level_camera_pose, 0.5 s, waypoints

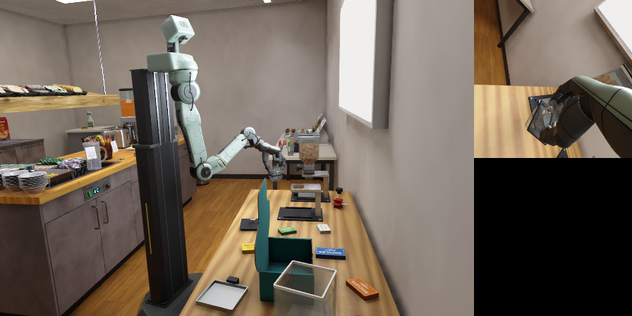R 203 438 1857, 23 94 -25, 88 -9 46, 57, tips 20 16 149, 30 92 150, 8 92 150, -14 51 68. Base. Camera 607, -1 19 98, 100 4 0
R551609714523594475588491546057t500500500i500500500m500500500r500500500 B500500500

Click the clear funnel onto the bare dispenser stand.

R551595714523594475588491546042t506557480i497469492m499470490
